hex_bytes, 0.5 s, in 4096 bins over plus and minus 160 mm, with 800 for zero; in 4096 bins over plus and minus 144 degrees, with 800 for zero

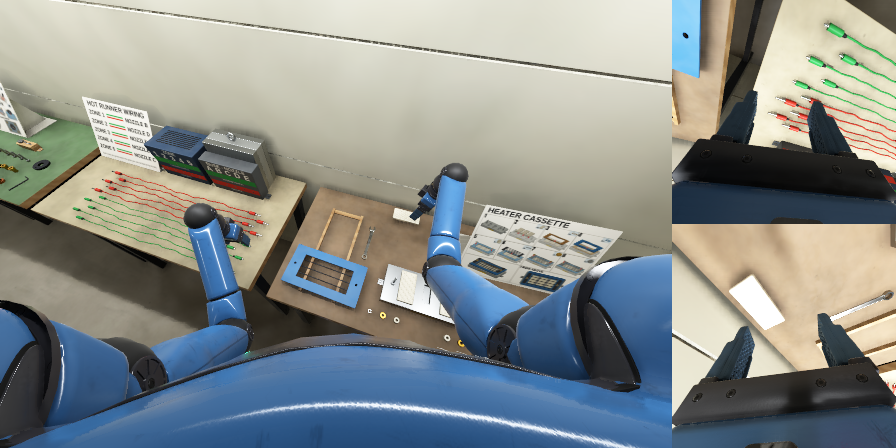R 331 726 522, -15 98 12, -62 0 -78, 78. L -354 713 375, 2 98 20, -100 0 9, 62. Base. Camera 897, 0 85 53, 100 0 0

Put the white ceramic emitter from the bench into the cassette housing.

73B5327BE7D37FB72A2CE80080080080080080057D800800800
